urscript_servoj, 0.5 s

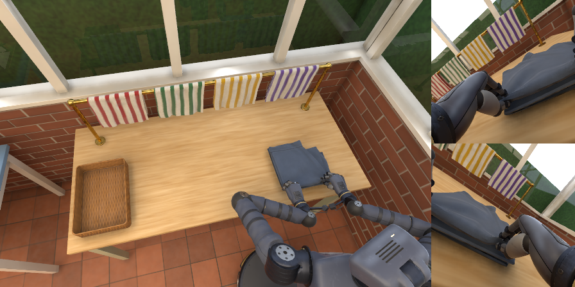R joints 52 51 -87 122 -17 -52 92, 529 -104 57, 50 23 -84, 81 22 54, 2, tips 17 35 125, 22 52 126, 3 52 126, -13 48 122, -27 49 109. L joints 56 26 -99 123 -16 -115 106, 470 81 58, 54 11 -84, -79 -29 -54, 3, tips 14 -33 125, 21 -50 126, 1 -51 127, -13 -49 122, -27 -49 110. Torso joints 661. Base. Camera -6 474 1273, 50 2 -87, 9 -100 3
servoj([0.9125, 0.8941, -1.5201, 2.1228, -0.2923, -0.9129, 1.5974]) # right
rq_move(249) # right
set_thumb([0.017, 0.035, 0.125]) # right
set_index([0.022, 0.052, 0.126]) # right
set_middle([0.003, 0.052, 0.126]) # right
set_ring([-0.013, 0.048, 0.122]) # right
set_little([-0.027, 0.049, 0.109]) # right
servoj([0.9747, 0.4479, -1.7324, 2.1480, -0.2757, -1.9996, 1.8536]) # left
rq_move(248) # left
set_thumb([0.014, -0.033, 0.125]) # left
set_index([0.021, -0.050, 0.126]) # left
set_middle([0.001, -0.051, 0.127]) # left
set_ring([-0.013, -0.049, 0.122]) # left
set_little([-0.027, -0.049, 0.110]) # left
set_torso([0.661])
set_base([0.000, 0.000, 0.0000])

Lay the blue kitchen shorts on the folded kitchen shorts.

servoj([0.9139, 0.9005, -1.5201, 2.1354, -0.2835, -0.9199, 1.5912]) # right
rq_move(189) # right
set_thumb([0.015, 0.020, 0.124]) # right
set_index([0.021, 0.073, 0.125]) # right
set_middle([0.004, 0.072, 0.125]) # right
set_ring([-0.013, 0.073, 0.122]) # right
set_little([-0.030, 0.074, 0.110]) # right
servoj([0.9738, 0.4462, -1.7325, 2.1573, -0.2778, -2.0102, 1.8502]) # left
rq_move(193) # left
set_thumb([0.015, -0.020, 0.125]) # left
set_index([0.021, -0.071, 0.126]) # left
set_middle([0.003, -0.073, 0.127]) # left
set_ring([-0.013, -0.070, 0.122]) # left
set_little([-0.028, -0.071, 0.111]) # left
set_base([0.000, 0.000, 0.0003])
